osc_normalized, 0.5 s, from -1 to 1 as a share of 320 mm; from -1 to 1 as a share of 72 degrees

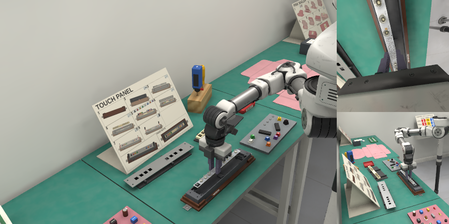R 560 81 59, 0 0 -100, -100 0 0, 19. Base. Camera -48 893 919, 61 -60 -52, -73 -69 -6

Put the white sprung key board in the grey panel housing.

[-0.002, 0.001, -0.017, 0.000, 0.000, 0.000, 0.99, 0.000, 0.000, 0.000]
